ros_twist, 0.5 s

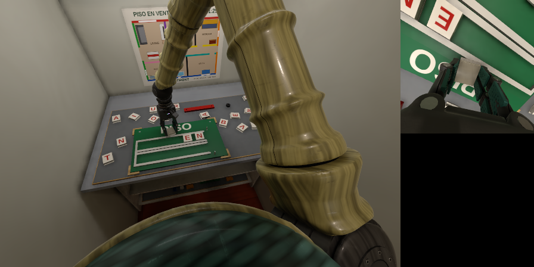R 712 -129 46, -8 3 -100, -2 100 3, 43. Head -25 48. Camera 122 -34 649, 61 -28 -74, -42 -91 0

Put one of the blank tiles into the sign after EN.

twist: {linear: {x: -0.003, y: -0.004, z: 0.036}, angular: {x: 0.00, y: 0.00, z: -0.02}}
gripper: {position: 0.040}
head: {pan: 0.00, tilt: 0.00}
